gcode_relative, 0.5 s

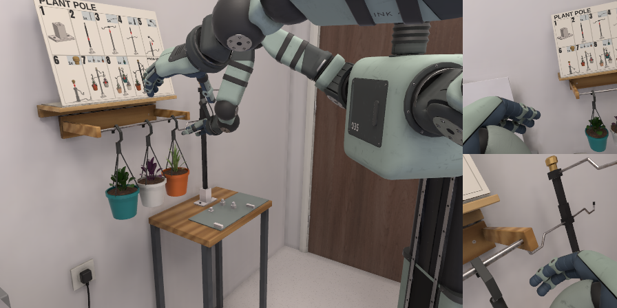R 510 -512 1104, 89 -26 -38, -29 -96 -1, 36, tips 13 15 105, 20 64 105, 5 64 106, -8 34 55. L 494 64 1288, -4 -70 -72, -92 30 -24, 81, tips 13 10 103, 18 -89 104, 3 -89 105, -11 -90 102. Base. Camera 472 656 1333, -10 -96 -26, -99 10 -1

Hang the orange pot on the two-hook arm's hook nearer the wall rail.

T1 G91 G1 X21.2 Y-5.3 Z-8.4 A-0.6 B0.1 C0.5 S25.6
T1 M100 (thumb) -0.1 4.9 -0.2
T1 M100 (index) 0.0 -4.0 -0.5
T1 M100 (middle) 0.0 -5.9 0.0
